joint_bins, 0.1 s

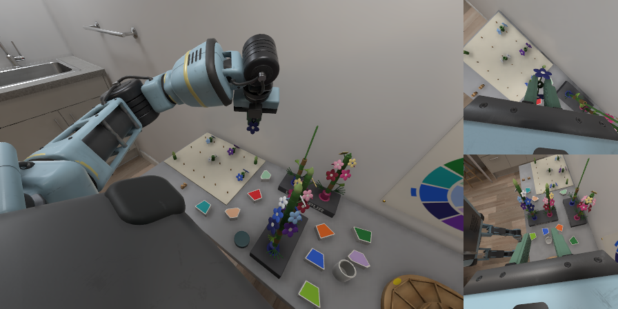R joints 114 43 -61 105 -62 80 -31, 463 -90 330, -8 67 -74, 99 12 0, 42. L joints 111 53 -67 106 -115 107 83, 558 338 238, 33 25 -91, 61 -79 0, 13. Torso joints 399. Base. Head 44 42. Camera 177 59 524, 53 52 -67, 70 -71 0

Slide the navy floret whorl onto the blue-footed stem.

124 129 127 129 127 126 126 97 139 116 114 119 134 129 142 0 133 128 128 128 128 128
